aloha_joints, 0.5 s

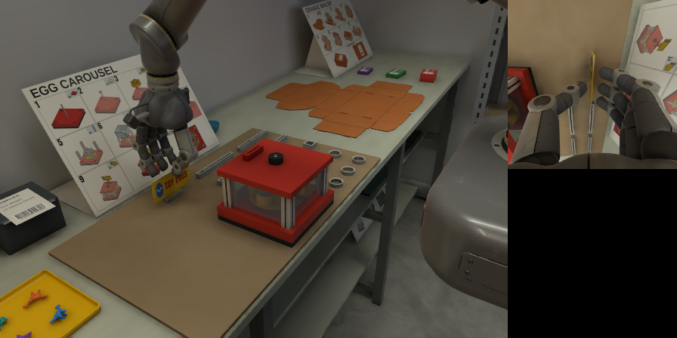R joints 6 51 7 83 -20 47 -10, 720 -21 894, 10 0 -100, 100 2 10, 18, tips 0 -22 176, 30 19 178, 0 20 178, -30 19 178. Torso joints 821. Base. Camera 87 510 1314, 53 -70 -48, -81 -59 -4
[0.111, 0.898, 0.115, 1.455, -0.343, 0.813, -0.183, 0.12, 0.000, -0.022, 0.176, 0.030, 0.019, 0.178, 0.000, 0.020, 0.178, -0.030, 0.019, 0.178, 0.821, 0.000, 0.000, 0.000]

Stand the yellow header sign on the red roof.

[0.108, 0.930, 0.112, 1.448, -0.337, 0.782, -0.171, 0.11, 0.000, -0.020, 0.176, 0.030, 0.018, 0.178, 0.000, 0.018, 0.178, -0.030, 0.017, 0.178, 0.821, 0.000, 0.000, 0.000]
